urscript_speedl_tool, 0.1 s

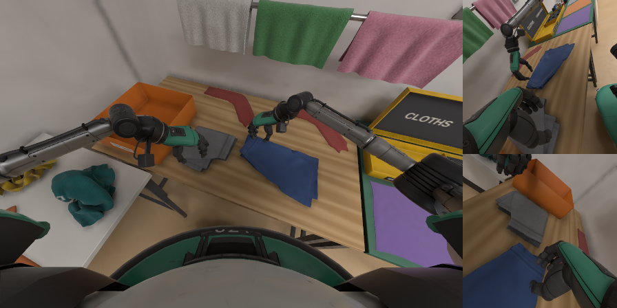R 117 502 403, 6 100 -5, -88 8 48, 33, tips 15 23 124, 21 71 125, 4 71 125, -13 72 121, -28 74 109. L -126 433 267, 0 100 0, -91 0 -41, 47, tips 15 -16 125, 21 -78 126, 4 -78 125, -12 -79 122, -28 -81 109. Base. Head 0 54. Camera 573, 0 84 54, 100 0 0

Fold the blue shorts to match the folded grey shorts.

speedl(in_tool([0.000, 0.000, 0.000, 0.00, 0.00, 0.00]), a=5) # right
rq_move(167) # right
set_thumb([0.000, 0.000, 0.000]) # right
set_index([0.000, 0.000, 0.000]) # right
set_middle([0.000, 0.000, 0.000]) # right
set_ring([0.000, 0.000, 0.000]) # right
set_little([0.000, 0.000, 0.000]) # right
speedl(in_tool([0.000, 0.000, 0.000, 0.00, 0.00, 0.00]), a=5) # left
rq_move(130) # left
set_thumb([0.000, 0.000, 0.000]) # left
set_index([0.000, 0.000, 0.000]) # left
set_middle([0.000, 0.000, 0.000]) # left
set_ring([0.000, 0.000, 0.000]) # left
set_little([0.000, 0.000, 0.000]) # left
set_base([0.035, 0.019, 0.19])
set_head([0.00, 0.00])
